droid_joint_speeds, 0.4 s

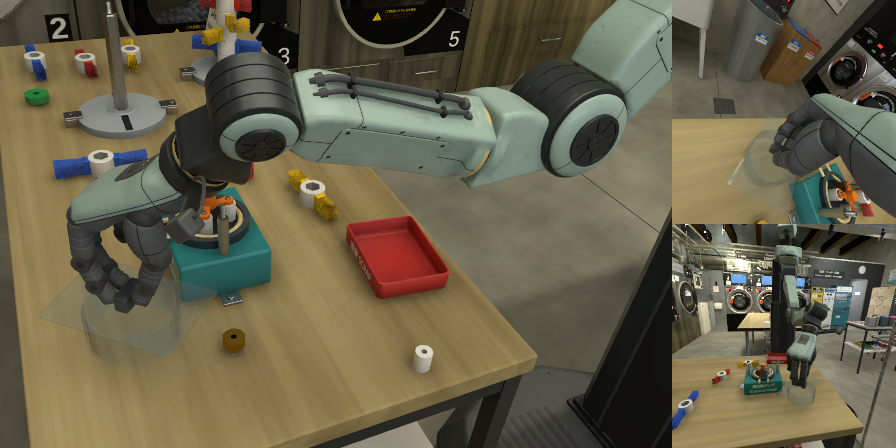R joints -1 37 69 -26 -76 41, 806 -63 97, 2 -3 -100, 76 -65 4, 11, tips 20 41 149, 31 71 150, 8 71 149, -13 51 67. Torso joints 650. Camera 837 472 567, -35 -72 -59, -92 39 8

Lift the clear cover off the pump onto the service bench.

[0.00, -0.02, -0.15, 0.00, 0.17, 0.05, 1.00, 0.000, 0.000, 0.000, 0.000, 0.000, 0.000, 0.000, 0.000, 0.000, 0.000, 0.000, 0.000, 0.000]
